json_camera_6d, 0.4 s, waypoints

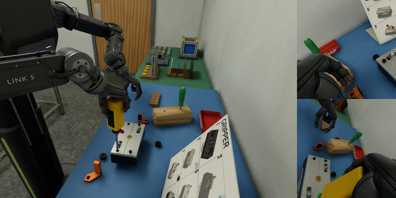R -110 38 542, 0 87 49, 69 -35 63, 36, tips 7 14 104, 18 61 105, 4 64 105, -12 67 101, -23 58 92. L -79 -8 810, -7 96 28, -99 -10 12, 28, tips 13 -19 105, 20 -59 105, 5 -59 106, -8 -34 56, -18 -33 50. Base. Camera 570, 3 -86 -51
{"right": {"position": [-0.110, 0.038, 0.542], "rotation": [-0.725, -0.338, 0.600, 0.689, -0.354, 0.632], "gripper": 0.036, "thumb": [0.007, 0.014, 0.104], "index": [0.018, 0.061, 0.105], "middle": [0.004, 0.064, 0.105], "ring": [-0.012, 0.067, 0.101], "little": [-0.023, 0.058, 0.092]}, "left": {"position": [-0.079, -0.008, 0.810], "rotation": [-0.141, 0.268, -0.953, -0.988, -0.104, 0.117], "gripper": 0.028, "thumb": [0.013, -0.019, 0.105], "index": [0.020, -0.059, 0.105], "middle": [0.005, -0.059, 0.106], "ring": [-0.008, -0.034, 0.056], "little": [-0.018, -0.033, 0.050]}, "base": [0.000, 0.000, 0.000]}

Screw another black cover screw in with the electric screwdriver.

{"right": {"position": [-0.113, 0.038, 0.540], "rotation": [-0.944, -0.166, 0.285, 0.330, -0.476, 0.815], "gripper": 0.020, "thumb": [0.026, 0.047, 0.092], "index": [0.016, 0.045, 0.101], "middle": [0.004, 0.053, 0.102], "ring": [-0.012, 0.059, 0.100], "little": [-0.023, 0.058, 0.092]}, "left": {"position": [-0.078, -0.008, 0.810], "rotation": [-0.141, 0.267, -0.953, -0.988, -0.105, 0.117], "gripper": 0.028, "thumb": [0.013, -0.019, 0.105], "index": [0.020, -0.060, 0.105], "middle": [0.005, -0.060, 0.106], "ring": [-0.008, -0.034, 0.055], "little": [-0.018, -0.033, 0.050]}, "base": [0.000, 0.000, 0.000]}
